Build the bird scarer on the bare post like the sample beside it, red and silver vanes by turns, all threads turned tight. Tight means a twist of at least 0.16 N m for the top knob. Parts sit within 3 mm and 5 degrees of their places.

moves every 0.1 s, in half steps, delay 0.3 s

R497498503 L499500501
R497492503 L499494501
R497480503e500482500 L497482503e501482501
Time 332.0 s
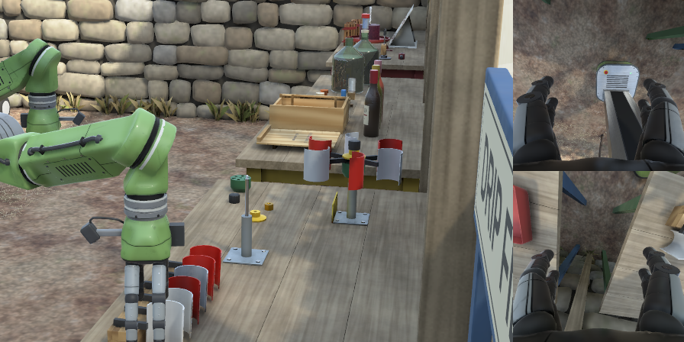C515 R460633534500600500494500600126t518426647i518574647m482574647r482426647e393581572 L381633715500600500506500400126t518574647i518426647m482426647r482574647e309598708

R496464501e500466500 L497466503e500468500
R496450501e500454500 L497452503e503458500
R496446501e501452499 L496448501e500456500
R497446503e503452500 L496448501e500456500
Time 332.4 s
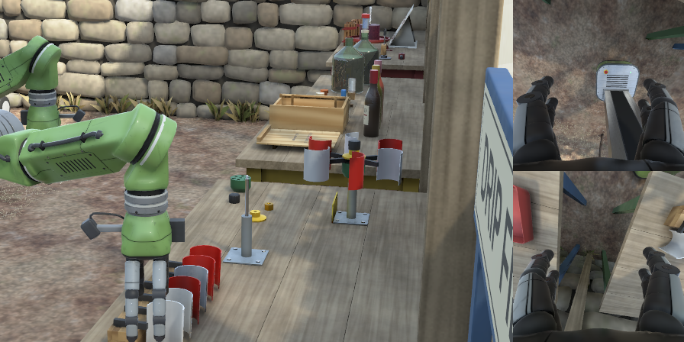C515 R460629534500600500494500600126t518426647i518574647m482574647r482426647e394578571 L381629715500600500506500400126t518574647i518426647m482426647r482574647e309594708

R497450503e501454501 L499452501e501456501
R497454503e501454501 L499456501e503456500
R497456503e500454500 L499458501e504456501
R497466503e499458501 L499468501e503464500
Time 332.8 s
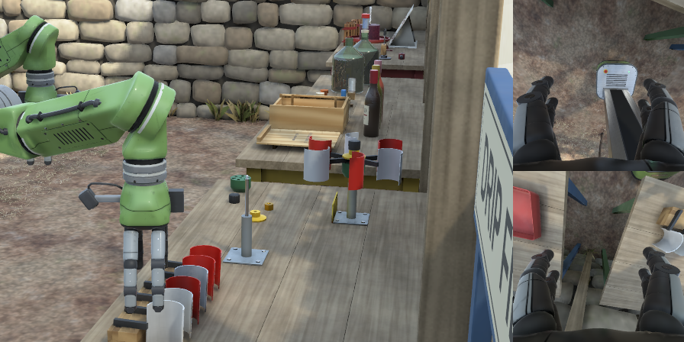C515 R460618534500600500494500600126t518426647i518574647m482574647r482426647e394568571 L381618715501600500506500400126t518574647i518426647m482426647r482574647e309584708

hold
R497496503
hold
hold
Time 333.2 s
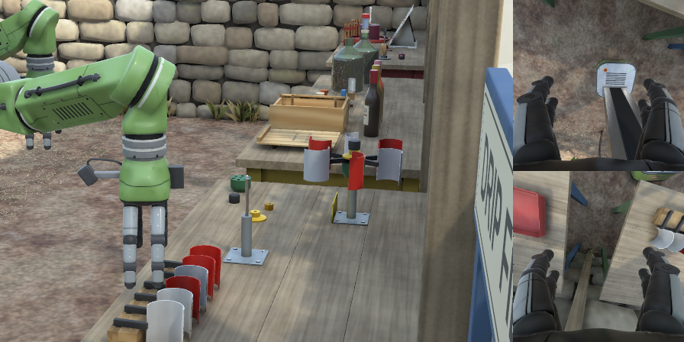C515 R460611534500600500494500600126t518426647i518574647m482574647r482426647e393560572 L381611715500600500506500400126t518574647i518426647m482426647r482574647e309577708

L497498503
hold
L497498503 B502504498
B507511495
B513520490
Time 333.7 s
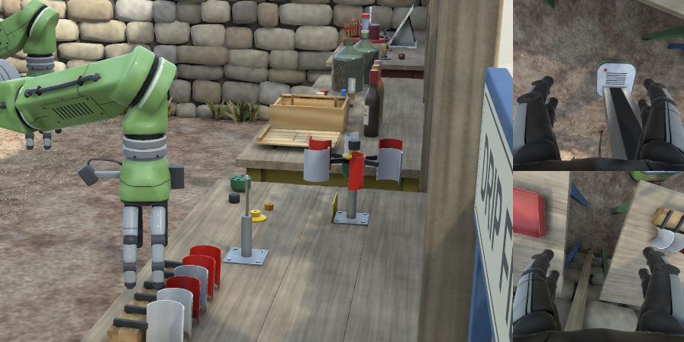C515 R460612534500600500494500600126t518426647i518574647m482574647r482426647e393560572 L381611715500600500506500400126t518574647i518426647m482426647r482574647e309577708

B519529486
B524536483
B529543480
B532548477
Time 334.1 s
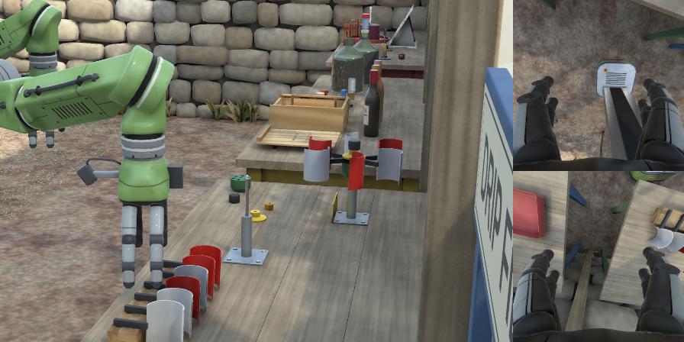C515 R460612535500600501496499600126t518426647i518574647m482574647r482426647e396560577 L385611718500600501504501400126t518574647i518426647m482426647r482574647e315577715

B535552475
B537554474
B538556473
B538557472
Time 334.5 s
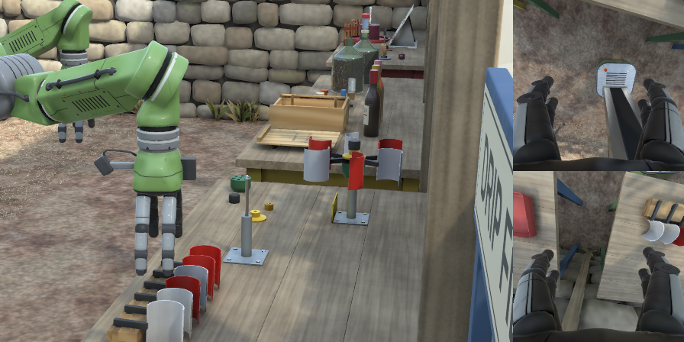C515 R465611547500600500502500600126t518426647i518574647m482574647r482426647e403560592 L401611734500600500498500400126t518574647i518426647m482426647r482574647e332577735

B538556473
B536554474
B533550476
B530545478
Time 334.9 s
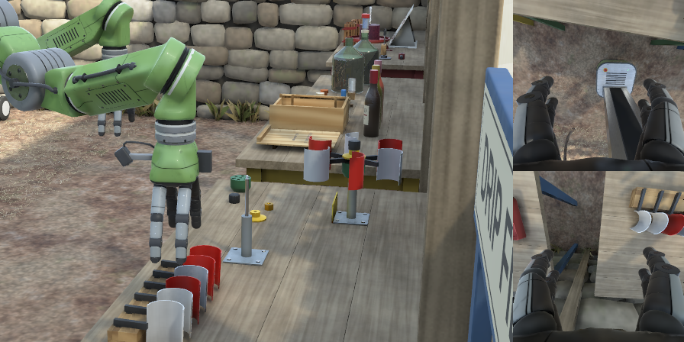C515 R470612559500600500510500599126t518426647i518574647m482574647r482426647e412560609 L422611750500600500490500401126t518574647i518426647m482426647r482574647e353577758

B526539481
B521532484
B516524488
B511516493
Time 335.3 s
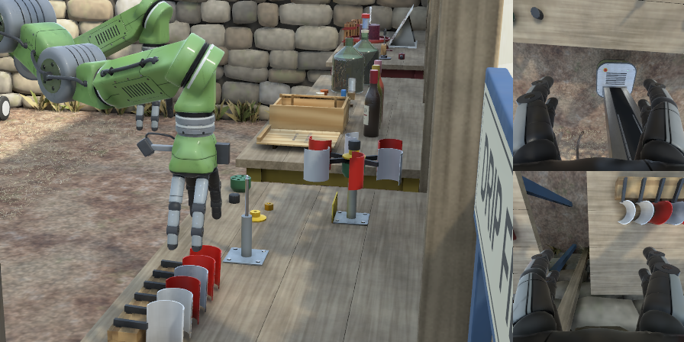C515 R476611569500600500517500599126t518426647i518574647m482574647r482426647e421560622 L442612764500600500483500401126t518574647i518426647m482426647r482574647e372577775

B505507497
hold
hold
hold
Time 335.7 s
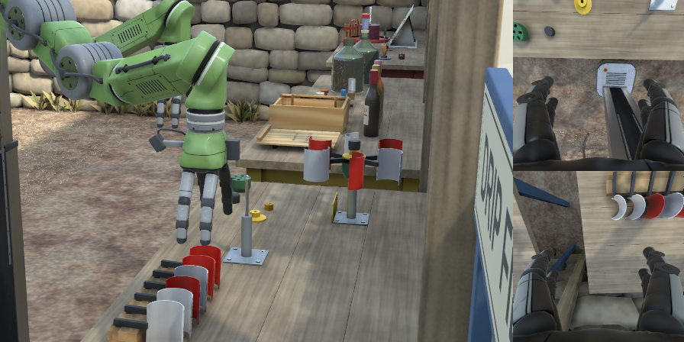C515 R479611574500600500520500598126t518426647i518574647m482574647r482426647e424560627 L451612770500600500480500402126t518574647i518426647m482426647r482574647e379577781

hold
hold
hold
hold
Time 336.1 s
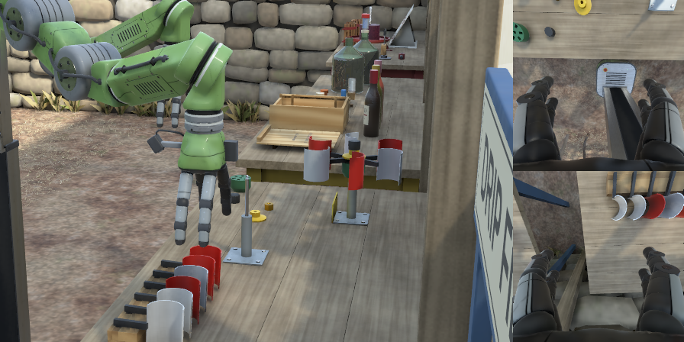C515 R478612572500600500520500598126t518426647i518574647m482574647r482426647e424560627 L450611768500600500480500402126t518574647i518426647m482426647r482574647e379577780

hold
hold
L513510499500490500500t500498500i500502500m500502500r500498500
L531524495500478500500t500493500i500507500m500507500r500493500
